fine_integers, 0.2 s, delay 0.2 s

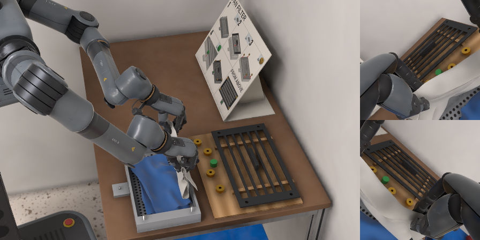R 425 -437 149, 5 0 -100, 99 -13 5, 1, tips 16 34 124, 24 52 125, 6 52 124, -14 43 56. L 466 -282 146, 5 1 -100, -94 33 -5, 1, tips 16 -35 124, 24 -52 125, 6 -53 125, -13 -48 121. Base. Camera -52 -1447 1307, 32 68 -66, 90 -43 -1
42507,-43672,14941,23334,20540,678,146,1602,3399,12420,2389,5187,12523,560,5202,12418,-1356,4274,5606,46593,-28157,14620,-17851,25282,-387,93,1608,-3482,12411,2388,-5189,12538,560,-5261,12513,-1261,-4759,12116,0,0,0

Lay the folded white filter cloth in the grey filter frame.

37328,-42804,8669,23321,20524,658,0,1825,5380,11750,2287,4174,12132,560,4558,12073,-1343,4259,5635,41560,-27111,8273,-17862,25354,-482,0,1865,-5430,11747,2287,-3970,12122,560,-4711,12246,-1311,-4805,12103,2,-1,6
